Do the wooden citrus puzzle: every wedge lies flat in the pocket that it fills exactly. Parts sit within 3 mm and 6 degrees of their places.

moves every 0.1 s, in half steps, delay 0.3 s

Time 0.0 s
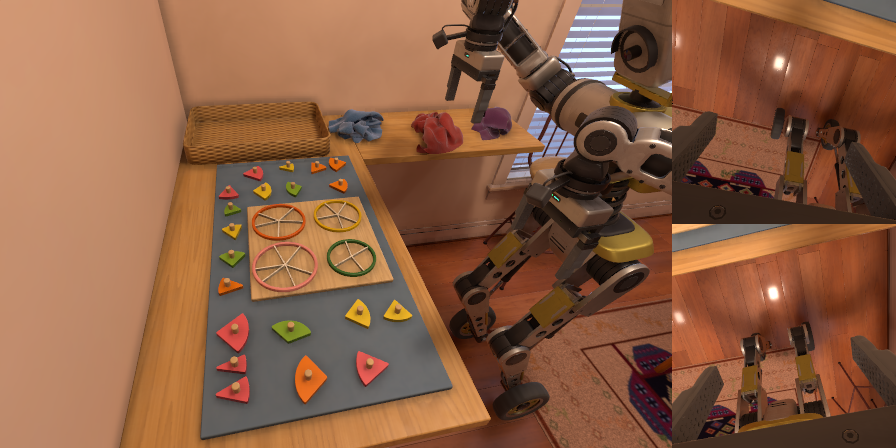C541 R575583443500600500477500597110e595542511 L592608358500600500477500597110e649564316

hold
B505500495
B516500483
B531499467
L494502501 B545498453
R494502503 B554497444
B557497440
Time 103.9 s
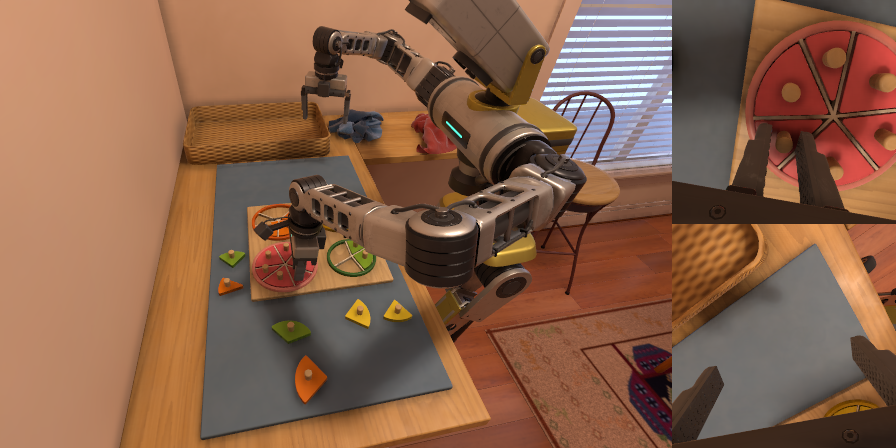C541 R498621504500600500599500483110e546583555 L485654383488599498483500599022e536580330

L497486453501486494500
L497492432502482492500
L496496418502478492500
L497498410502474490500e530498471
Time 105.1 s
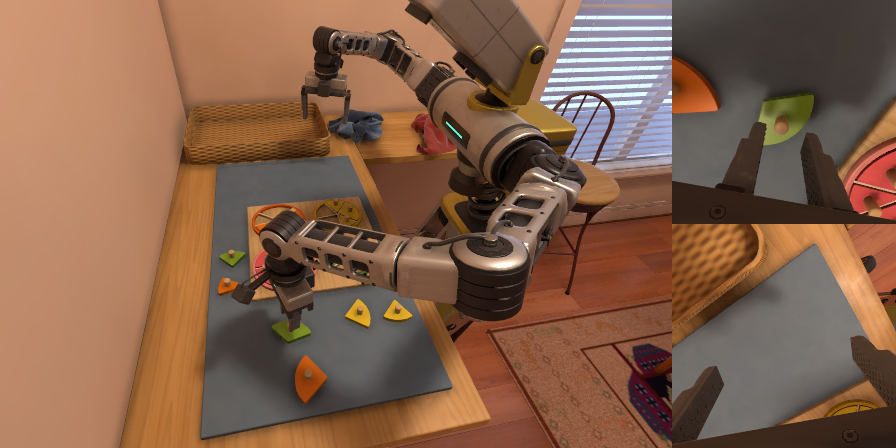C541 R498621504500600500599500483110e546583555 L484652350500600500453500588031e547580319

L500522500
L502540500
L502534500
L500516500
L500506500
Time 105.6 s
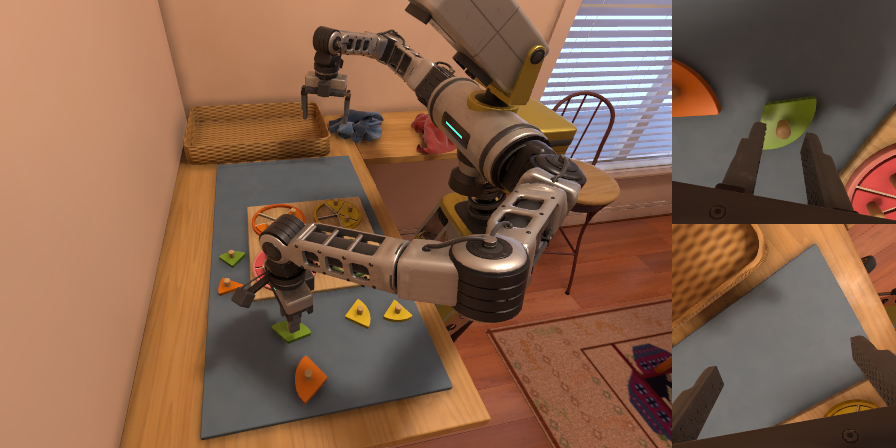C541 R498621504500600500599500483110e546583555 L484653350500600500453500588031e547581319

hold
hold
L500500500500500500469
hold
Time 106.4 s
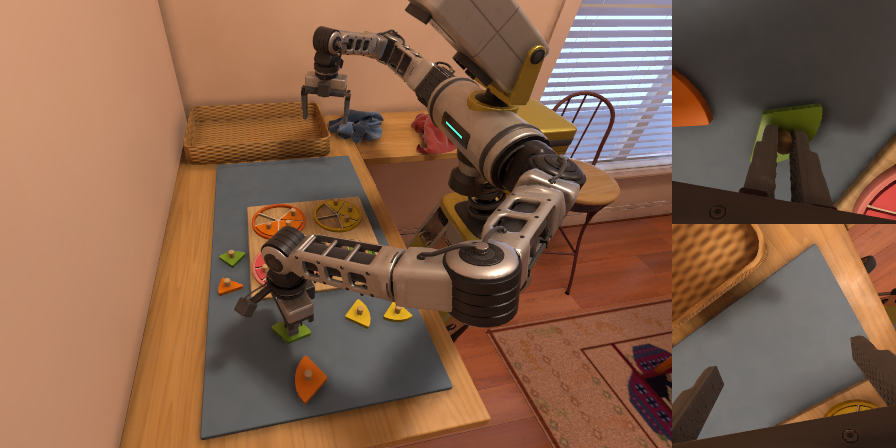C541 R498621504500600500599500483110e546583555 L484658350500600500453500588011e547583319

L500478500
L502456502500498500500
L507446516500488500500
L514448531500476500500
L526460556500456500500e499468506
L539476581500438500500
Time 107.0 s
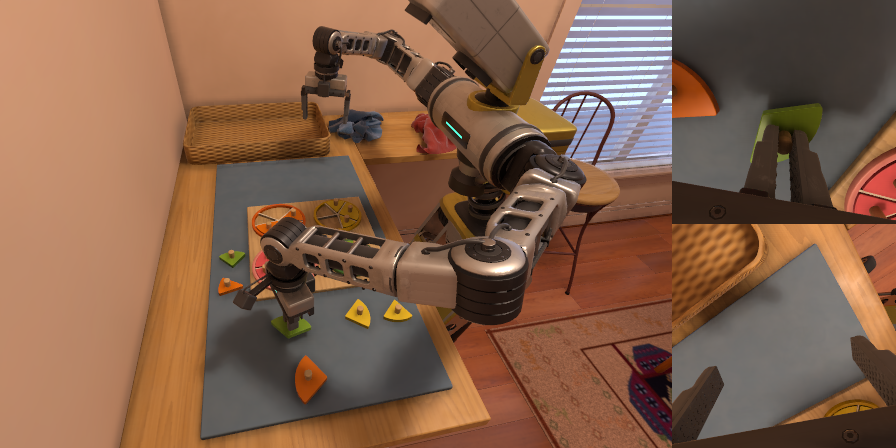C541 R498621504500600500599500483110e546583555 L485652350500600500452500587011e547582318

L548488599500424500500
L552494608502416500500
L554498610502412500500
L554500610500412500500
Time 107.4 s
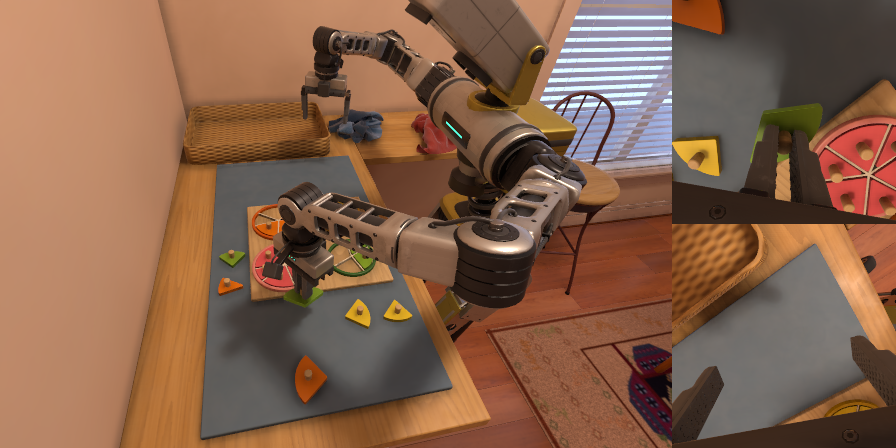C541 R498621504500600500599500483110e546583555 L491645364499600499423500564011e547576320

L549504603500418498500e460482549
L544506590502428498500
L532512565502448500500
L520518543502466500500
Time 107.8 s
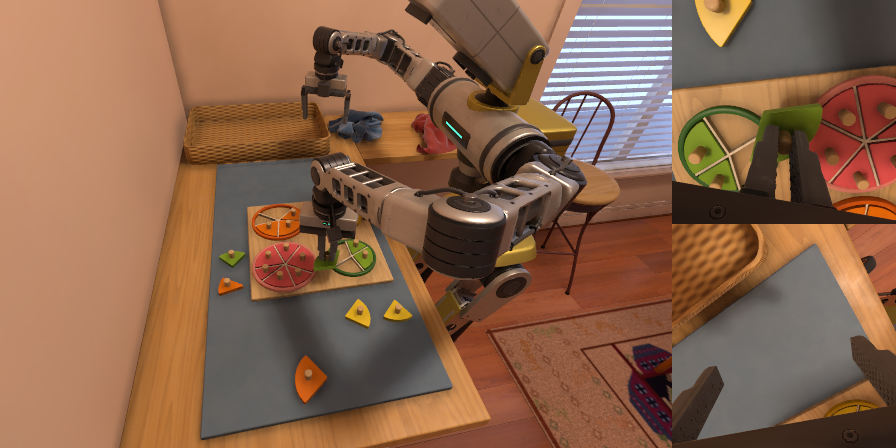C541 R498621504500600500599500483110e546583555 L503645388500600499400500506011e540572327

L510530520500482500500
L503538505
L500526500
L498510500
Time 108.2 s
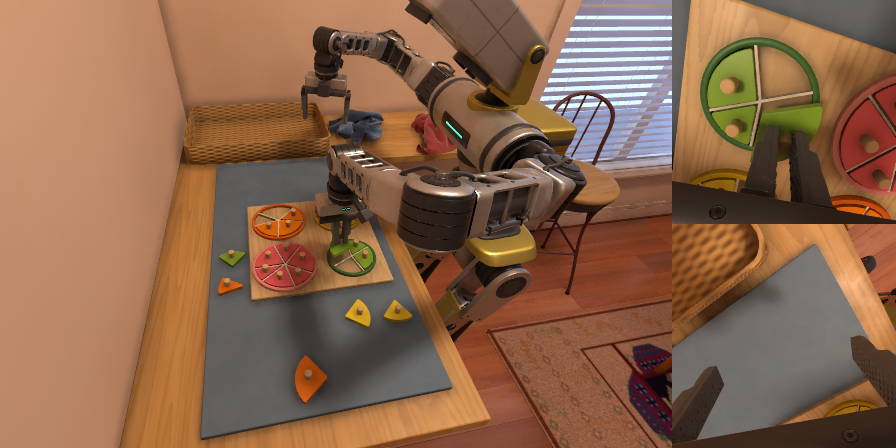C541 R498621504500600500599500483110e546583555 L509648401500600500404500472011e533571336

hold
hold
L500502500
L500506500502500498500
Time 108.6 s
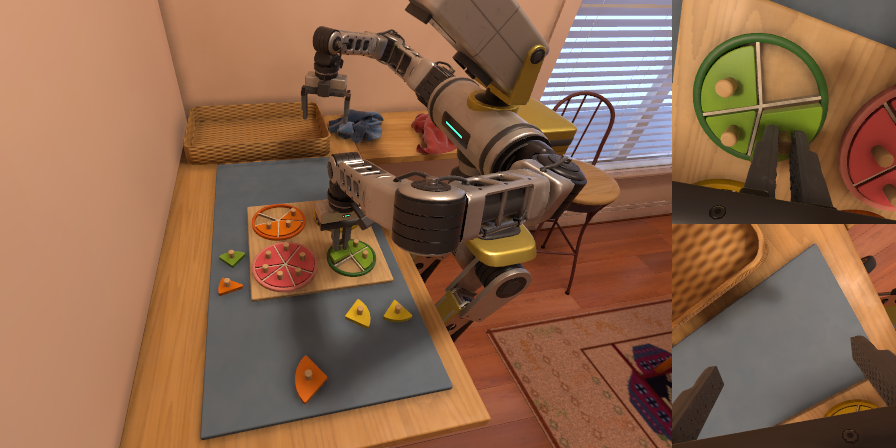C541 R498621504500600500599500483110e546583555 L509652401500600499404500471011e532574337

L500514500
L500518498
L502512500
hold
hold
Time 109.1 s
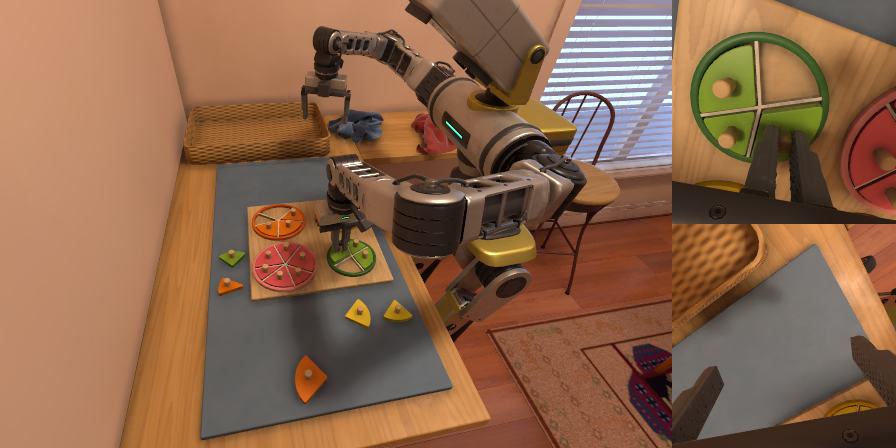C541 R498621504500600500599500483110e546583555 L509654401500600500404501471011e532575337

hold
L500502500500500500511
hold
hold
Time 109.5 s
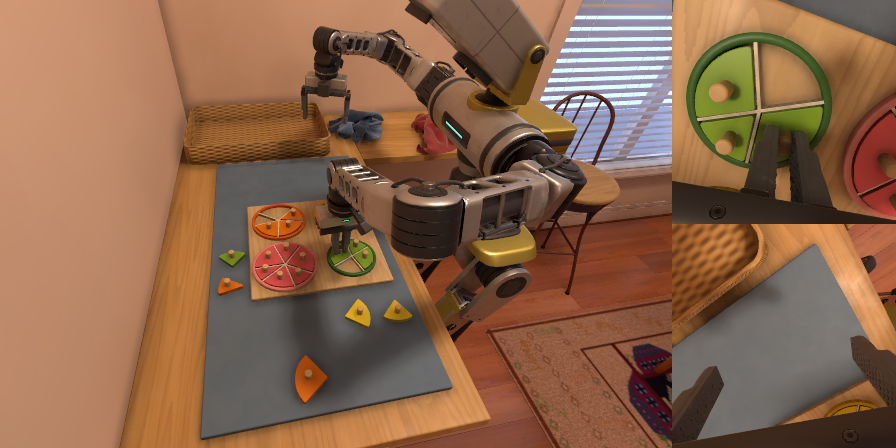C541 R498621504500600500599500483110e546583555 L509655401500600500404501471011e532576337

hold
L500486500
L500464500
L498456491
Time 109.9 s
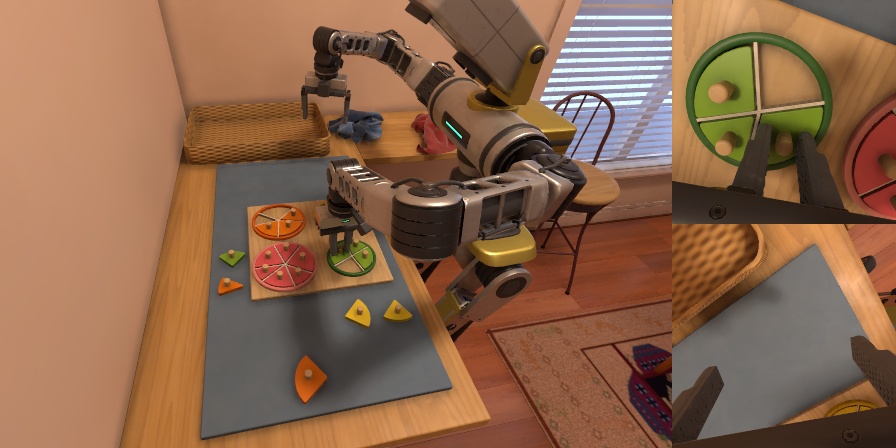C541 R498621504500600500599500483110e546583555 L509656401500600500404501471022e532576337

L496466479498500500500
L492478456496498499509
L485488430e535488458
L481494409496498499500
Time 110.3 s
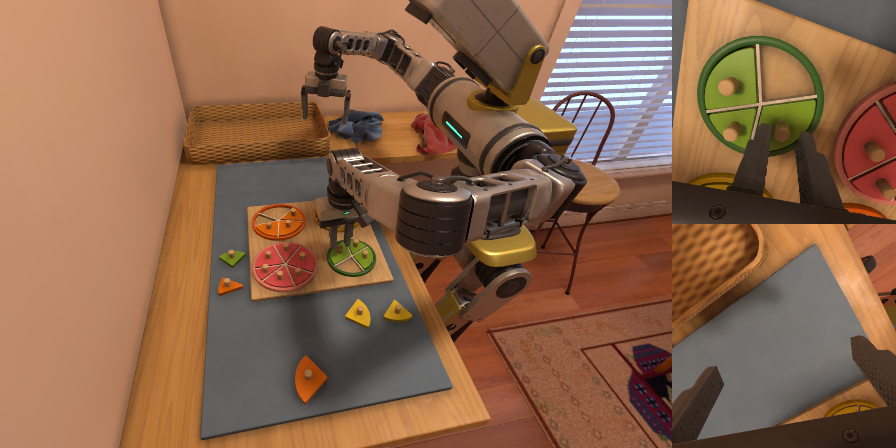C541 R498621504500600500599500483110e546583555 L509649400500600500404500471022e533573336

L479498396494498499500
L479498390494498499500
L477498390494498497500
L477500388494496497500
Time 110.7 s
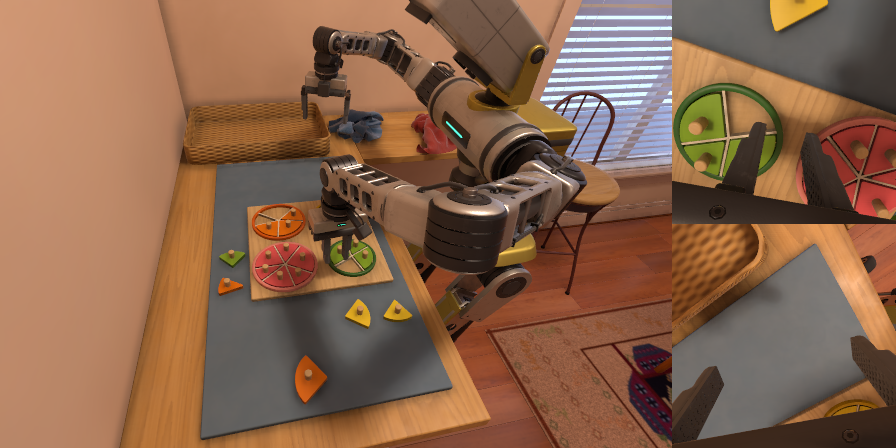C541 R498621504500600500599500483110e546583555 L506646384501600497405500469031e540571327

L477502388494496499500
L479500388494498499500e538504473
L479500390494498499500e530498481
L478504394494498499500
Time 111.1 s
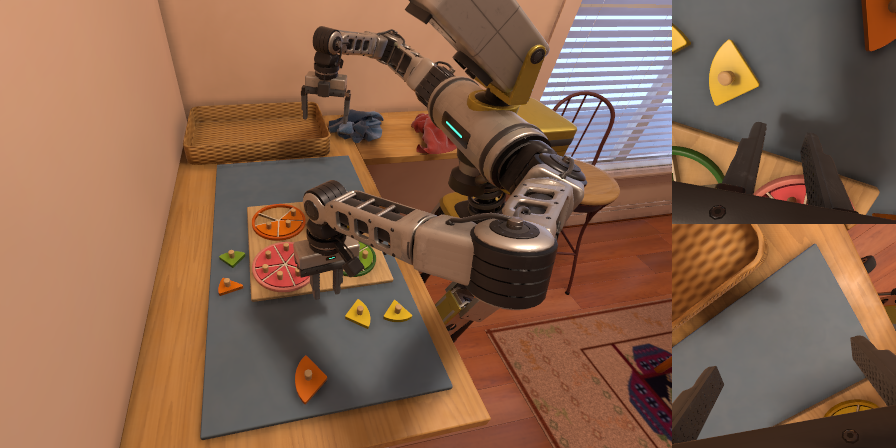C541 R498621504500600500599500483110e546583555 L501646359503600494406501467031e551573317

L478508402494498499500
L485518422496498499500
L490528447
L494526470
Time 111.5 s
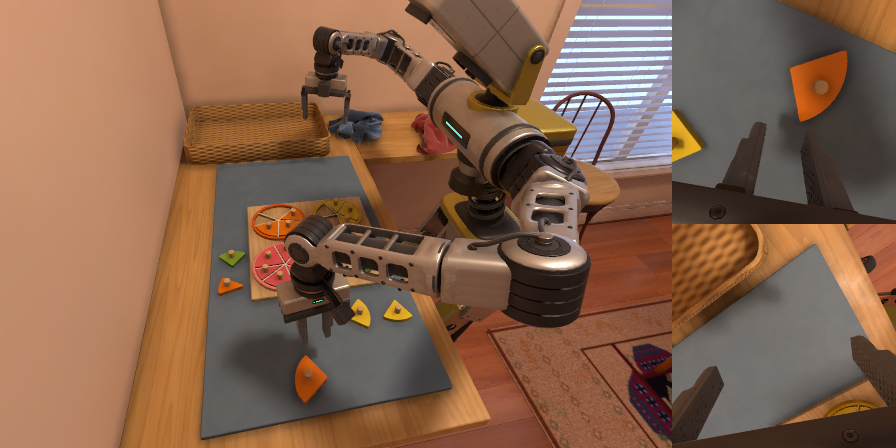C541 R498621504500600500599500483110e546583555 L496647333504599490406500465031e558575312

L496514489
L498504498498500500500
hold
hold
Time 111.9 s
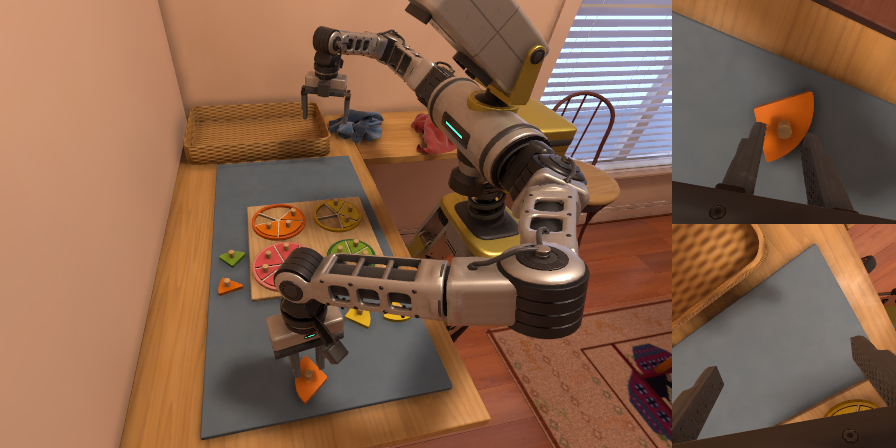C541 R498621504500600500599500483110e546583555 L494652325504599489406500465031e558577311

L500520502
L500538502
L500532500500498500500
L500516500
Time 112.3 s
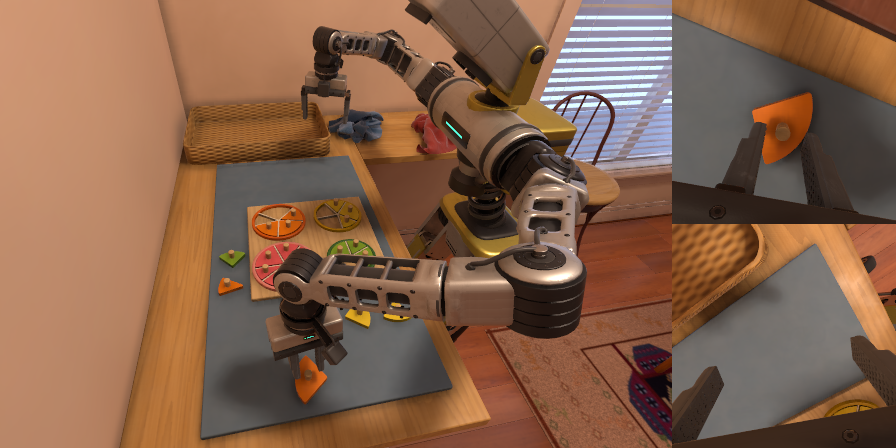C541 R498621504500600500599500483110e546583555 L494653325504599489406500465031e558578312

hold
hold
L500500500500500500469
hold
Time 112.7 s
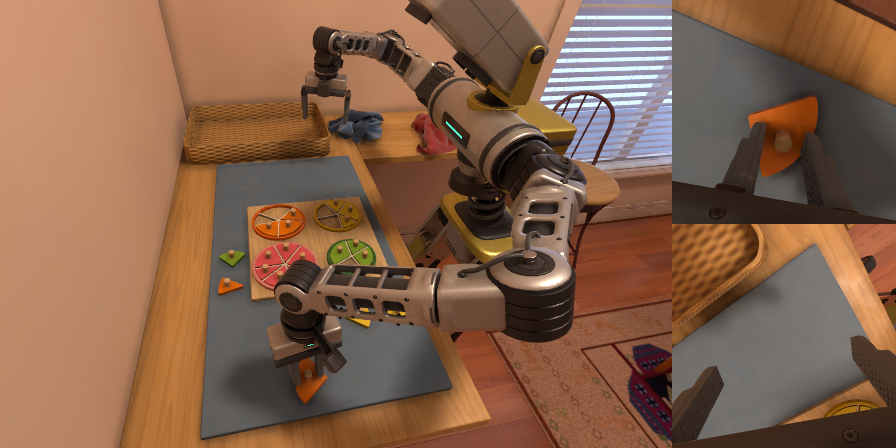C541 R498621504500600500599500483110e546583555 L494658325505599489407500464031e557580312

hold
hold
hold
hold
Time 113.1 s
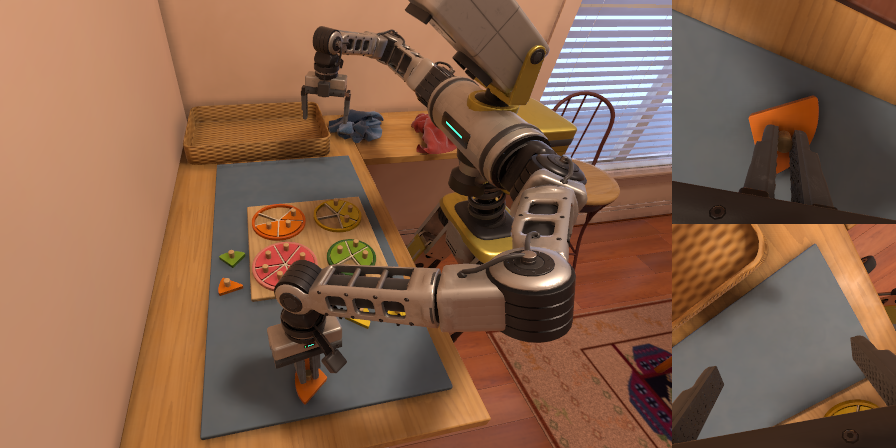C541 R498621504500600500599500483110e546583555 L494658325505599489407500464011e557580312

L500480500
L500458502500502500500
L497444516500506500500
L494446531500510500500
L485458558500518500500
L480476580500526500500e464476528
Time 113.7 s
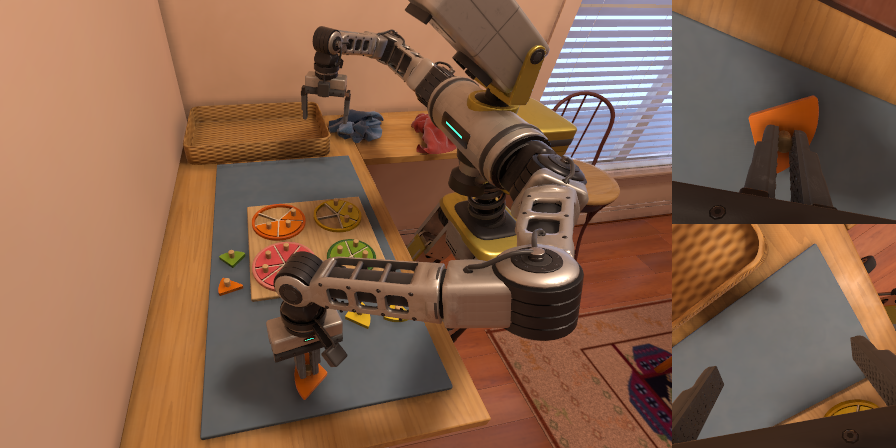C541 R498621504500600500599500483110e546583555 L494652326504599489406500465011e558578312

L475488599500534500500e452484536
L473494609500538500500e445490544
L474498613500538500500
L474500613500538500500
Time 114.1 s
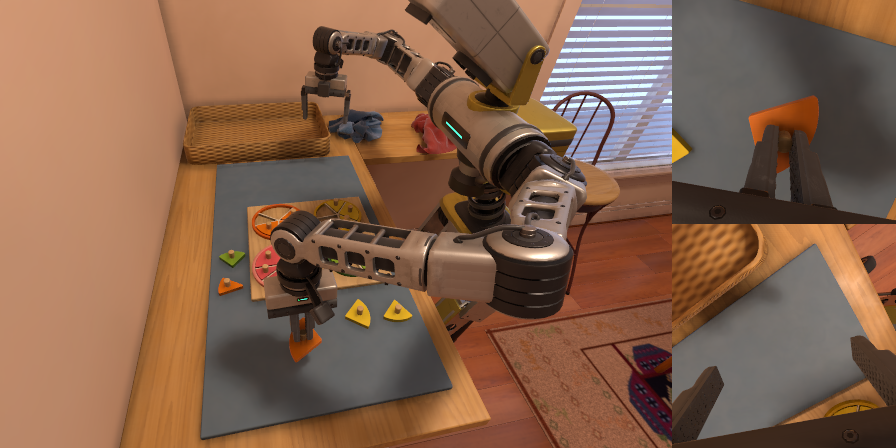C541 R498621504500600500599500483110e546583555 L491644340502599488402500480011e554573315

L472500613500538500500
L472500613502536500500
L472500613502536500500
L472500611500538500500
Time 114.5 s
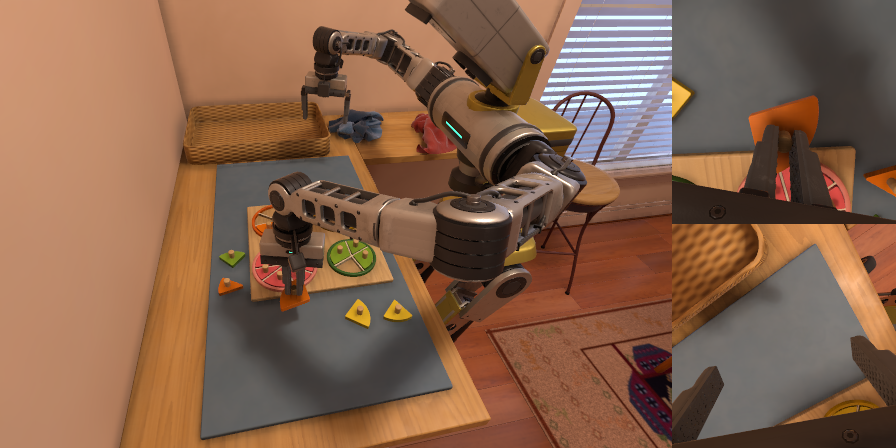C541 R498621504500600500599500483110e546583555 L485644364499599487400500510011e541572326

L474500613500538500500e458502581
L474500613500538502500e460504588
L472500613502538502500e466510589
L472500613502538500500e471514596
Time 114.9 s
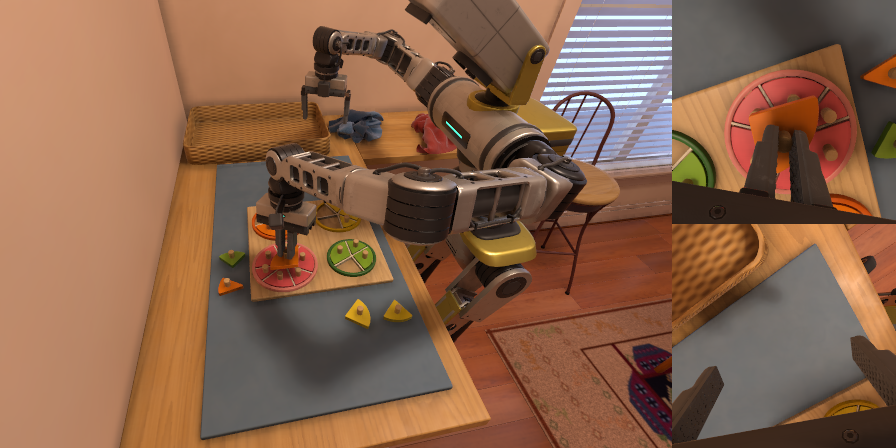C541 R498621504500600500599500483110e546583555 L479644389496599488407501537011e530573341

L472500613500538500500
L474500611500538502500
L476504603500534502500
L479506590500530500500
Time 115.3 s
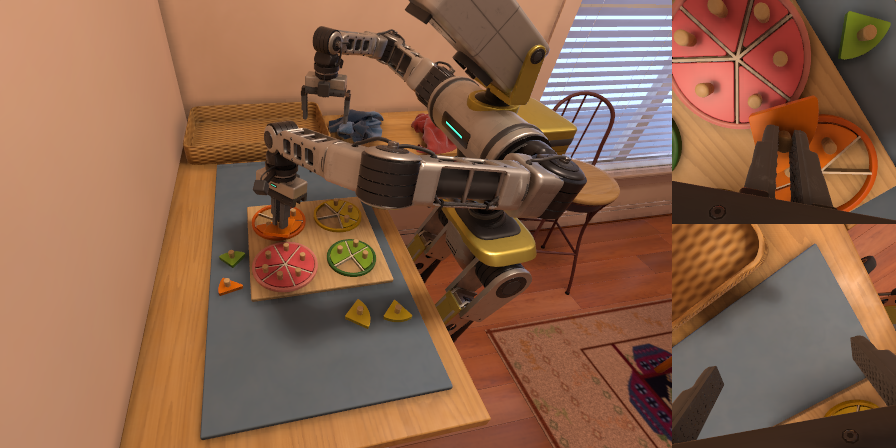C541 R498621504500600500599500483110e546583555 L472644414493599490421501562011e522575361

L483512566502522500500
L488518540502514502500
L495530517
L499538506500502500500
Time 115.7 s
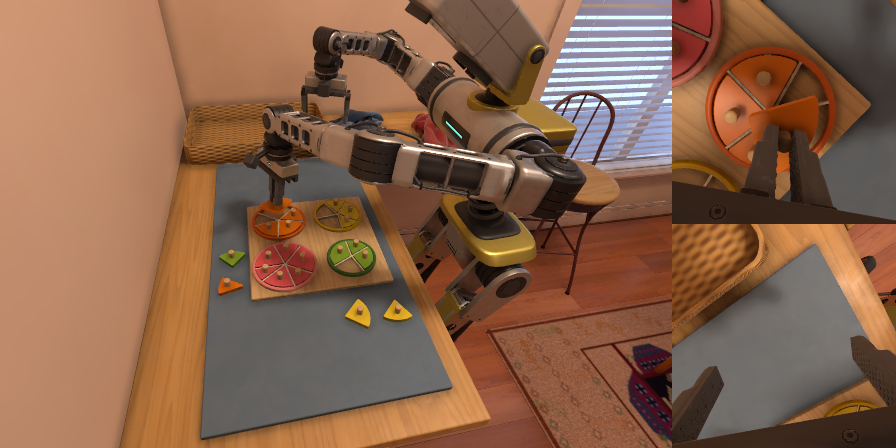C541 R498621504500600500599500483110e546583555 L468645435491599492439501579011e521580384

L500526500
L498508500
hold
hold
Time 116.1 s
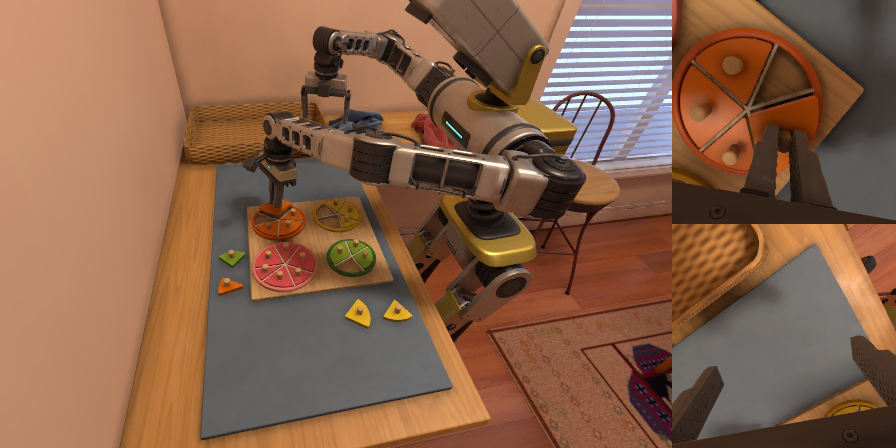C541 R498621504500600500599500483110e546583555 L467652439490599493443500582011e521585391

L502504498
L502510498
L500516498
L498516500
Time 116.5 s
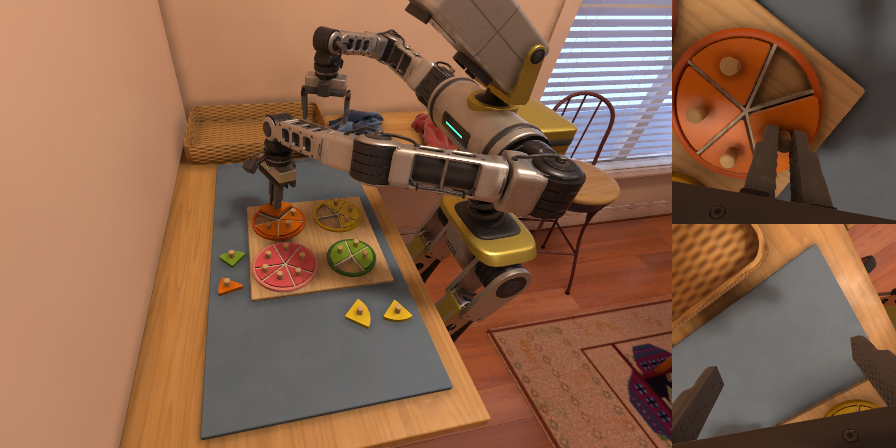C541 R498621504500600500599500483110e546583555 L466652439490599493443500582011e521586391

L500510502
L500504500
hold
hold
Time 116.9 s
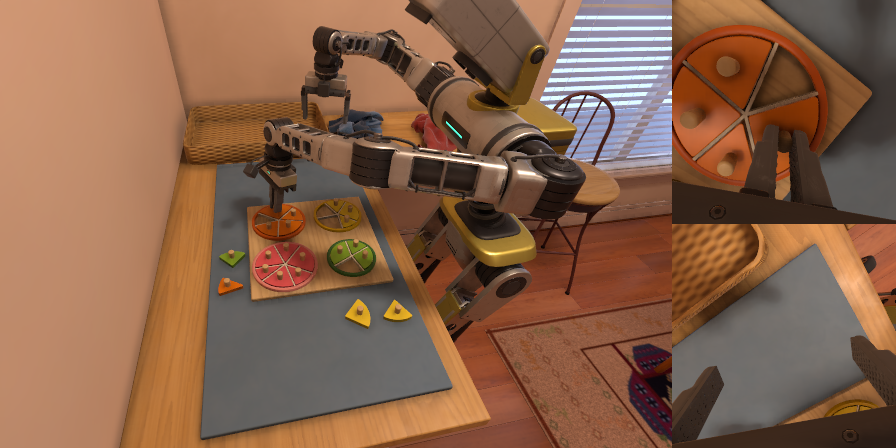C541 R498621504500600500599500483110e546583555 L467655438490599493442500582011e521587391

hold
L500502500500500500511
hold
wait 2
L500486500
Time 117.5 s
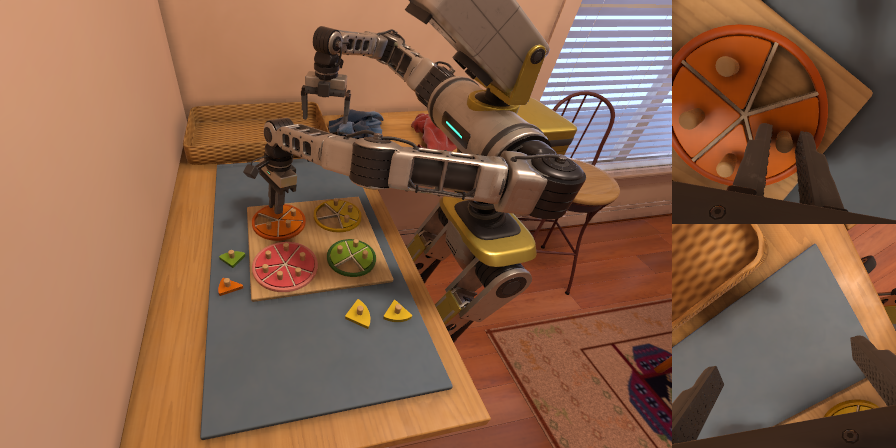C541 R498621504500600500599500483110e546583555 L467655438490599493443500582022e521587391

L500466500
L497458493
L494466478
L486480457500500500509
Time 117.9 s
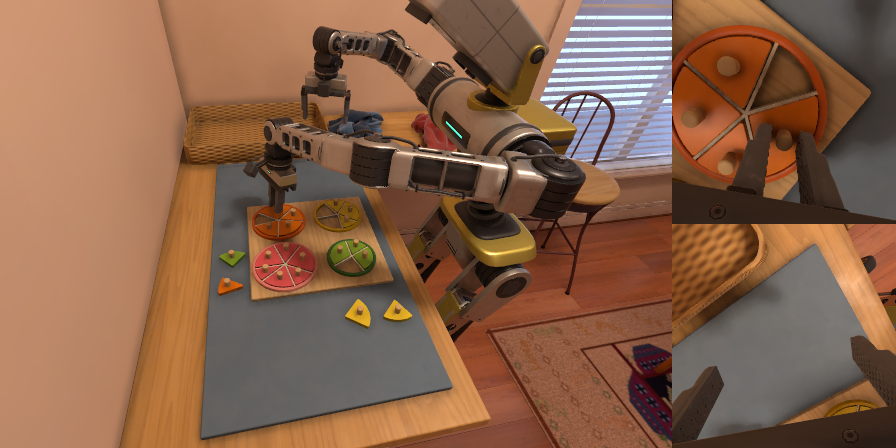C541 R498621504500600500599500483110e546583555 L467653438490599493442500582022e521587391

L478490433
L472494411
L469496398
L466498392
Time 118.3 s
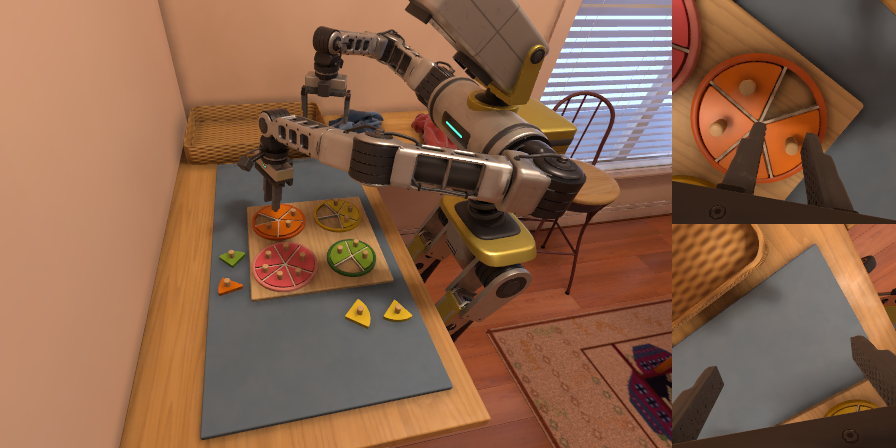C541 R498621504500600500599500483110e546583555 L465647432490599493443500582031e521583386

L464498391500498500500
L466500392
L466500392
L467504396
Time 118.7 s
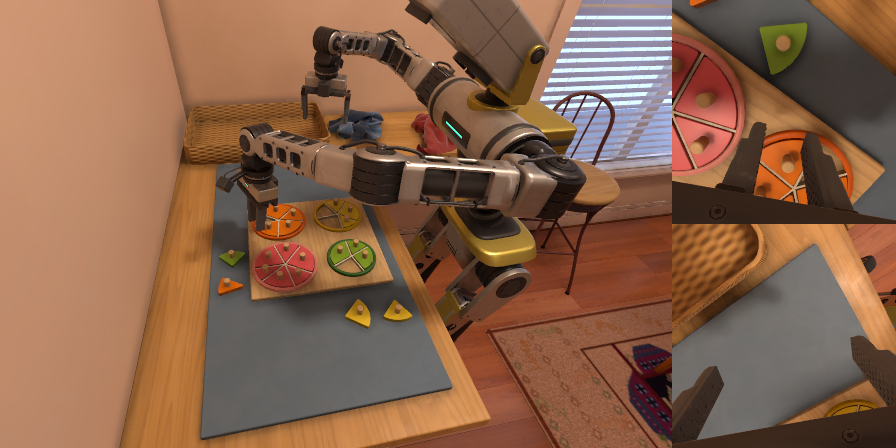C541 R498621504500600500599500483110e546583555 L458646410490599493442500582031e520582372

L470510404
L476520424
L484528448
L491526472
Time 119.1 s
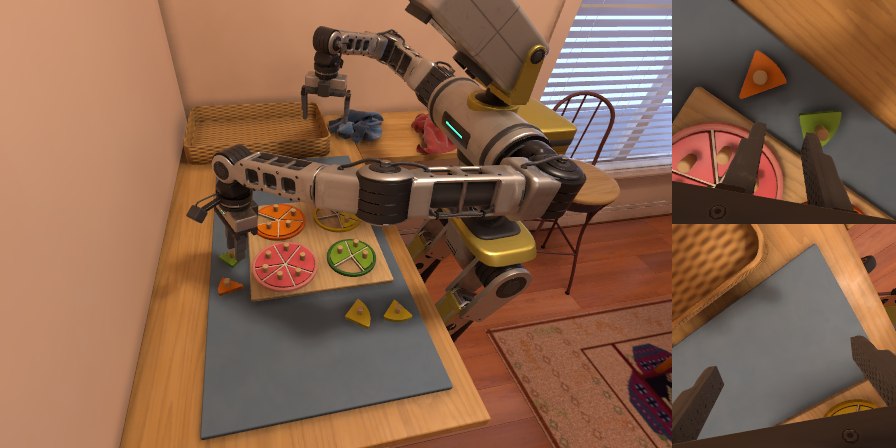C541 R498621504500600500599500483110e546583555 L450647387490599493442500581031e521583362

L496512489
L498502498
hold
hold
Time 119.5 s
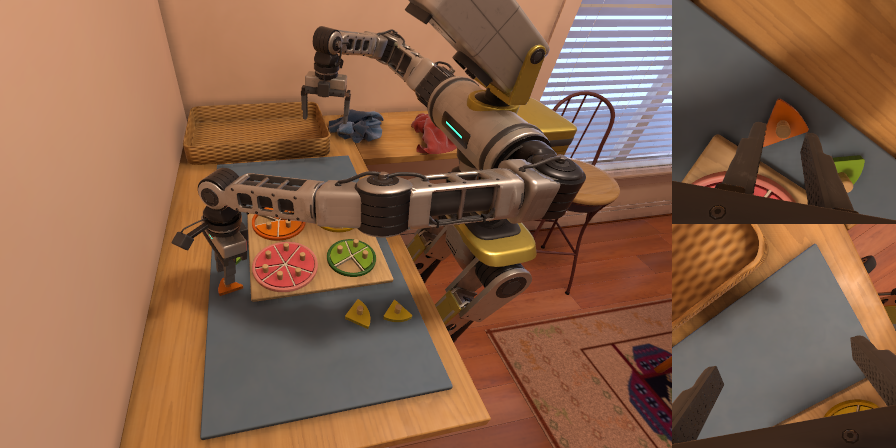C541 R498621504500600500599500483110e546583555 L447652376490599493442500581031e522587360

L500522500
L500540500
L500534500
L500516502
hold
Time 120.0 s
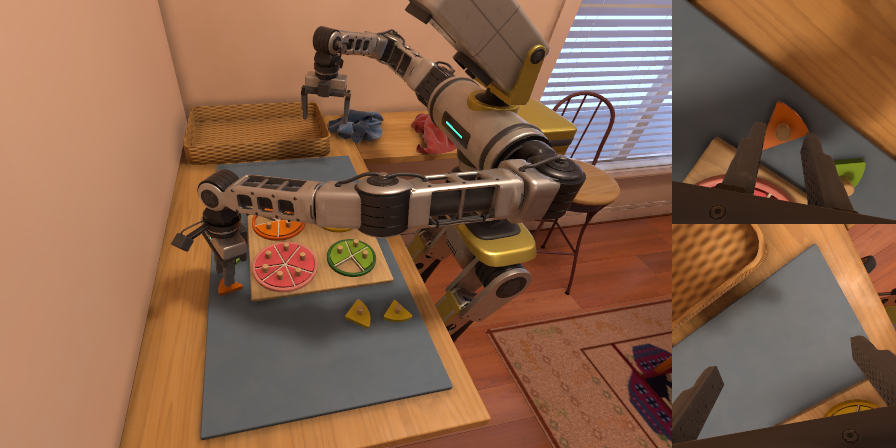C541 R498621504500600500599500483110e546583555 L447653376490599493442500581031e521588360

hold
L500500498500500500469
hold
L500498500
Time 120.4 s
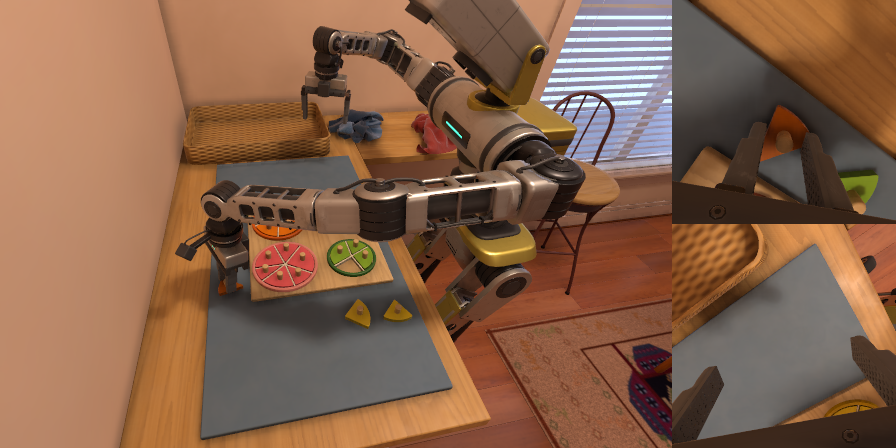C541 R498621504500600500599500483110e546583555 L447658377490599493442500581031e521591361

hold
hold
hold
L500480500
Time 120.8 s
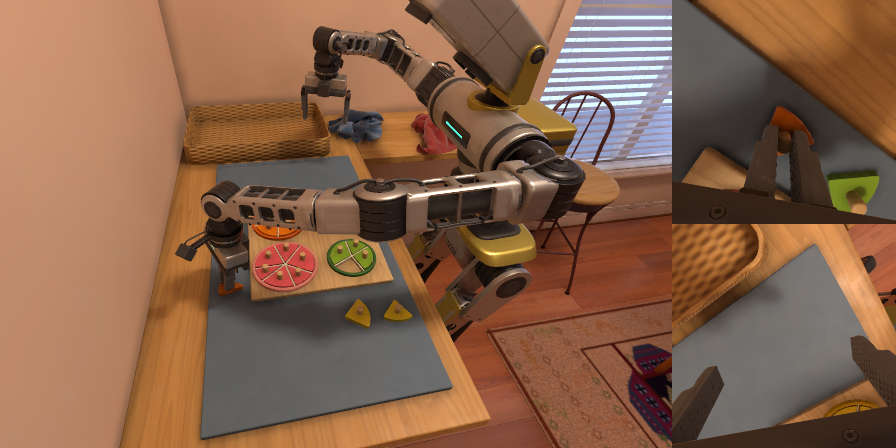C541 R498621504500600500599500483110e546583555 L447658376490599493442500581011e521591361

L500458502
L503446515
L508446534
L513460560
L518476583500502500500
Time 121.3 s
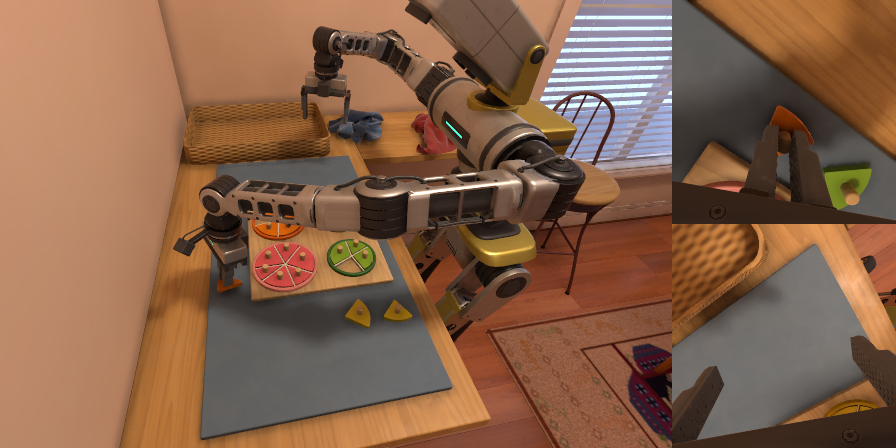C541 R498621504500600500599500483110e546583555 L447652377490599493442500581011e521587360

L523488602500504500500
L523494612500504500500
L524498617500504500500
L525500615500504500500
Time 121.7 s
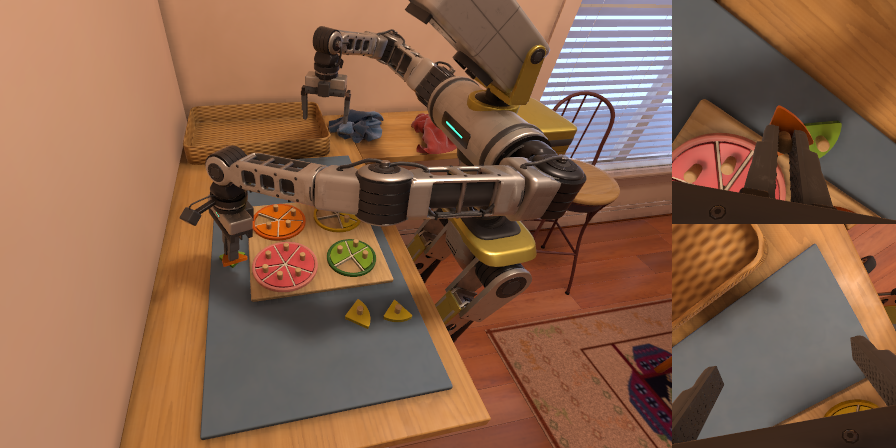C541 R498621504500600500599500483110e546583555 L450645389490599493442500582011e521583363

L524504605500504500500
L521508594500504500500
L513512568
L510518545
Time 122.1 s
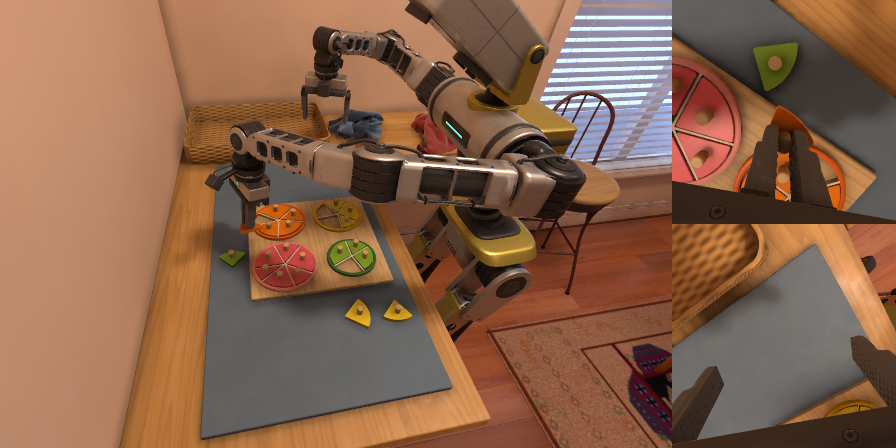C541 R498621504500600500599500483110e546583555 L455644413489599493445500583011e520582376

L504530519
L501538506
L500526500
L500510500
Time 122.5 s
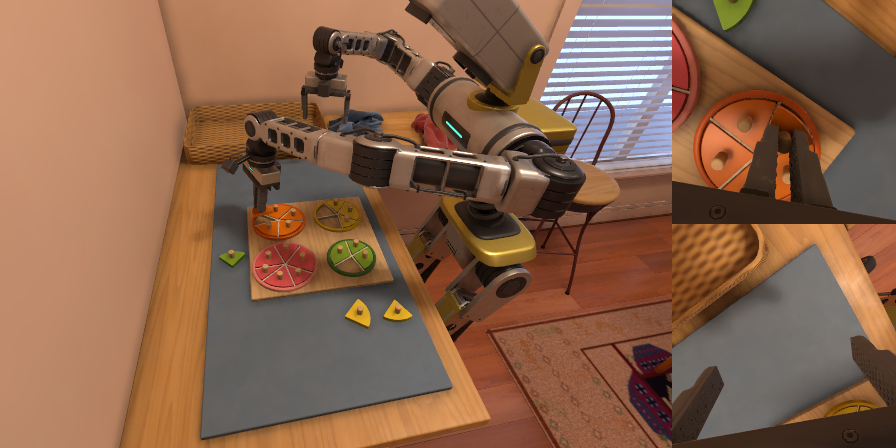C541 R498621504500600500599500483110e546583555 L459647429489599493446500584011e521585388

hold
L498500498
hold
hold
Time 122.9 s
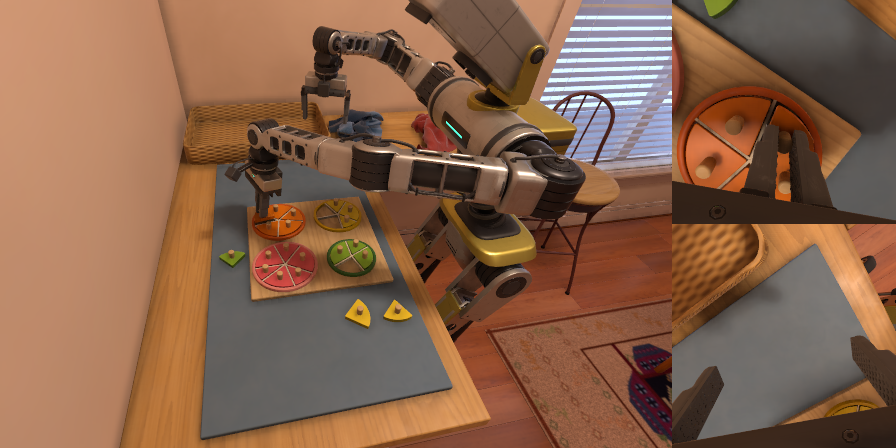C541 R498621504500600500599500483110e546583555 L459652430489599493446500584011e521588390

L500502500500502500500
L500508500
L500514500
L500518500
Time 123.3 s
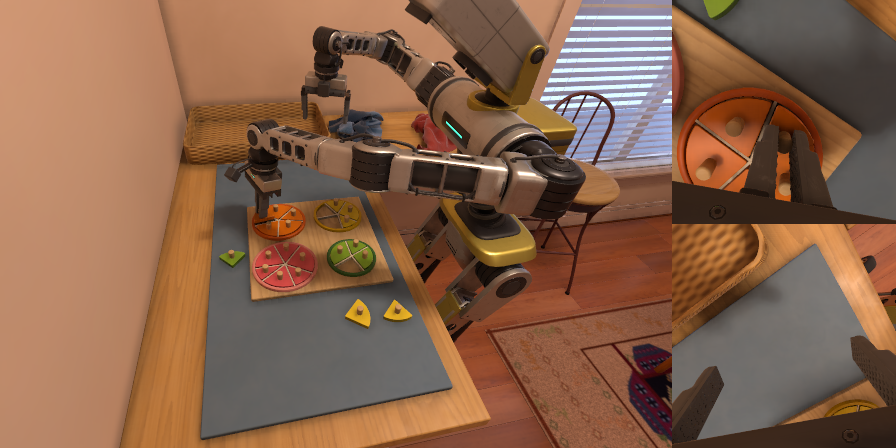C541 R498621504500600500599500483110e546583555 L459652430489599493446500584011e521588389

L500512500
hold
hold
L500500500500500500511
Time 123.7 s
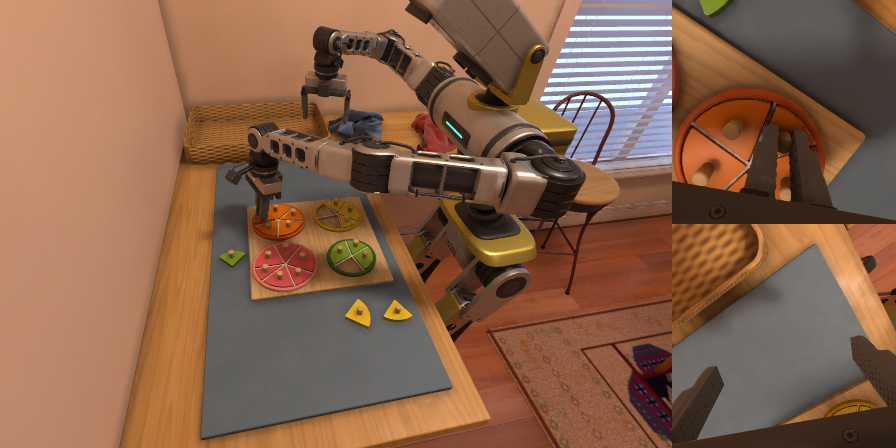C541 R498621504500600500599500483110e546583555 L459654430489599493447500585011e521589390

hold
hold
hold
L500496502
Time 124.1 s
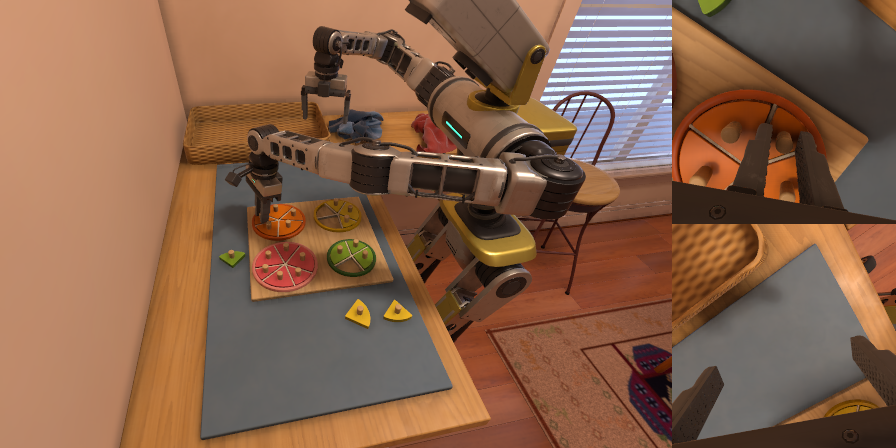C541 R498621504500600500599500483110e546583555 L459655430489599493447500585022e521590390

L500476502
L500458498
L494460487
L489472473500498502509
L481484453497496504500
